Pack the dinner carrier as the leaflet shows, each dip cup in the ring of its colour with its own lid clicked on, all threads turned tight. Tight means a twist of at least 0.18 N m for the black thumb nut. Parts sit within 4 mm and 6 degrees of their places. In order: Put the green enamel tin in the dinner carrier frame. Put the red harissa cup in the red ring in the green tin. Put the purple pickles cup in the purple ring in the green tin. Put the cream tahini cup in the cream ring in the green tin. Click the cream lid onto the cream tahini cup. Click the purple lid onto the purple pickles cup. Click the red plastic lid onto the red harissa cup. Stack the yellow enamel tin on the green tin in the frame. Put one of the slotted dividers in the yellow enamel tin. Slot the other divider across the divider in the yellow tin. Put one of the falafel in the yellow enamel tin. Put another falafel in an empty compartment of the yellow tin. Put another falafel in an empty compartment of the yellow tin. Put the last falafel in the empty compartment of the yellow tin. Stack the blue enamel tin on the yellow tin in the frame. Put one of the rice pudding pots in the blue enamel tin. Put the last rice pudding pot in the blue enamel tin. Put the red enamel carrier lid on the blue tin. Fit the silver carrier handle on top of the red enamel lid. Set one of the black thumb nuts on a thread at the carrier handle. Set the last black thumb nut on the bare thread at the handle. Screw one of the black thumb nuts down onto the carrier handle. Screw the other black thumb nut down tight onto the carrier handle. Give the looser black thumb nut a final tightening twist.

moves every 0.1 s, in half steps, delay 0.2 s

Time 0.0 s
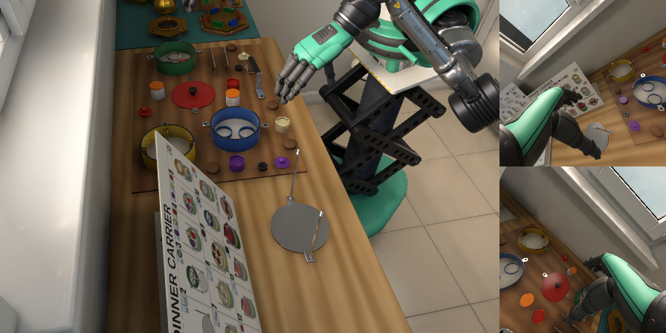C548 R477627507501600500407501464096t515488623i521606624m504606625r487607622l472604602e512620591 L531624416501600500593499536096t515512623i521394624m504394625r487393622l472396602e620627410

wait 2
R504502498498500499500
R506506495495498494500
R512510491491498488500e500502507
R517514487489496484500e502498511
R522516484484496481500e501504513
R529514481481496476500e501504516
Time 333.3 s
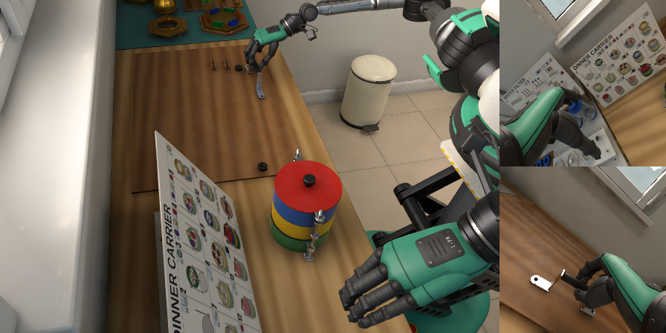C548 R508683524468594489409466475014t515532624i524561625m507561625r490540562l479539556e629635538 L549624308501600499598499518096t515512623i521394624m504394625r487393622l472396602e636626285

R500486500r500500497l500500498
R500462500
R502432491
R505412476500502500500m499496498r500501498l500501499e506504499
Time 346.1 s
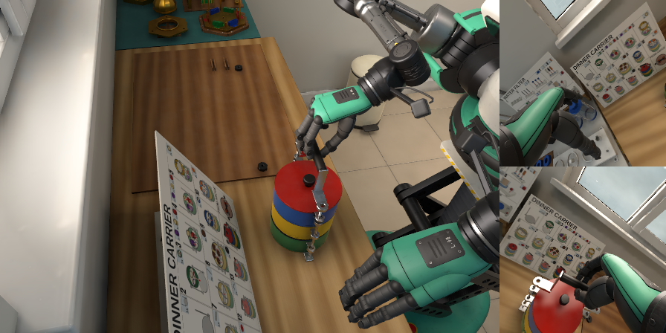C548 R536637382478597487404477485014t515532624i524560625m506561626r490543556l478541551e566603479 L549624308501600499598499518096t515512623i521394624m504394625r487393622l472396602e636626285

R500510503
R500510500
R501510498
R501512498t500508498i499496499m500495498
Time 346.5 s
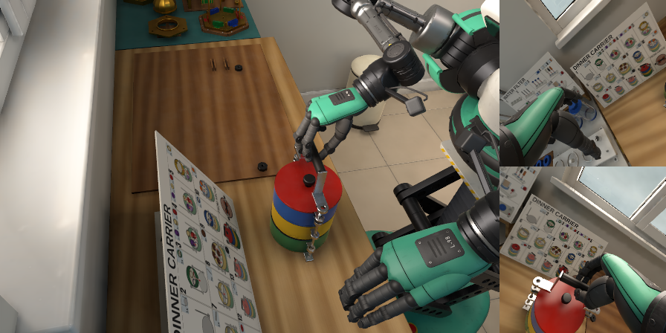C548 R536640383481597484404479485014t515532624i524560625m506561626r490543556l478541551e565605481 L549624308501600499598499518096t515512623i521394624m504394625r487393622l472396602e636626285

R500510500
hold
hold
hold
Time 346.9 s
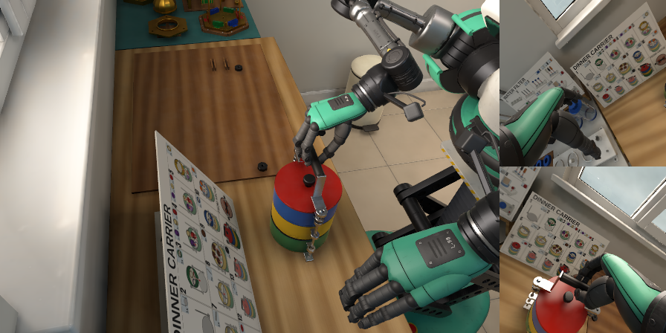C548 R536642383481597484404479485014t515532624i524560625m506561626r490543556l478541551e565606481 L549624308501600499598499518096t515512623i521394624m504394625r487393622l472396602e636626285

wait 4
R502504501498502499500
R502512504497502498500
R500516503497502498500
R502514501
R501508498
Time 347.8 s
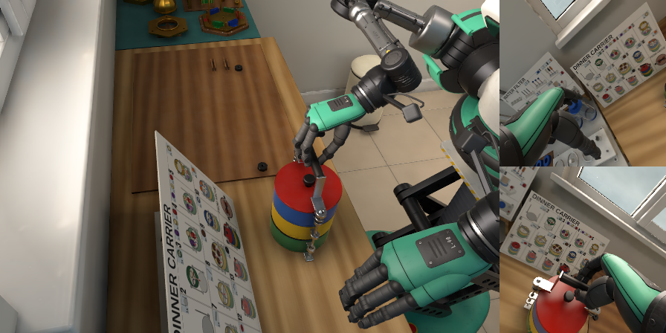C548 R536643383482597483403479486014t515532624i524560625m506561626r490543556l478541551e565607481 L549624308501600500598499518096t515512623i521394624m504394625r487393622l472396602e636626285

hold
hold
hold
hold
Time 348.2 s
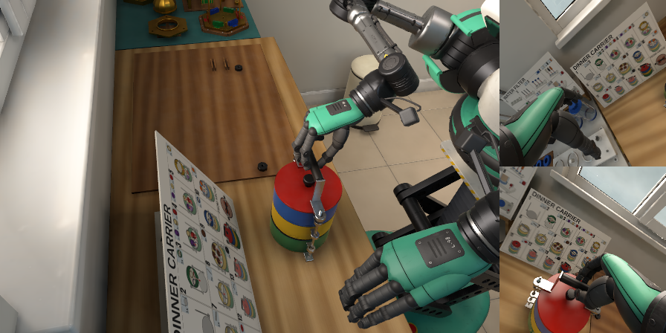C548 R536645383482597482403480486014t515532624i524560625m506561626r490543556l478541551e564608481 L549624308501600499598499518096t515512623i521394624m504394625r487393622l472396602e636626285

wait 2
R502500501t501505499i500498500m500498499
R502500501500502500500t501500500i500499500m500499500e501494498
R502500501500500500500t500499500i500501500m500501500e500494500
Rt500498500i500502500m500502500e503494500
Rt500498500i500503500m500503500
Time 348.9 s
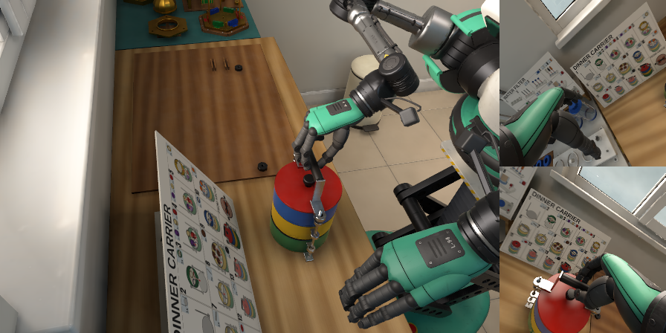C548 R536645383482597482403480487015t515531624i524561626m507561626r490543556l478541551e564608481 L549624308501600500598499518096t515512623i521394624m504394625r487393622l472396602e636626285

R499496502t500497500i500503500m500503500
R500474500t500495500i500506500m500507500r500498503l500500502
R499452504i500506500r500499503l500499503
R491438518506494499500m500504500r500498507l501498506
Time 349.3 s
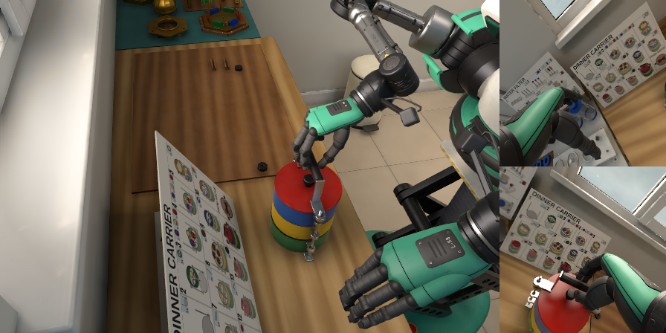C548 R536645383482597482403480486019t515529624i524563626m507564626r490543556l478541551e565607482 L549624308501600499598499518096t515512623i521394624m504394625r487393622l472396602e636626285

R480442540511486498500
R465476564518478496500m500500499r500500504l500500503
R459516579522474497500r500500502l500500502e517520567
R455548584525472496500r500500502l500500502e519528569
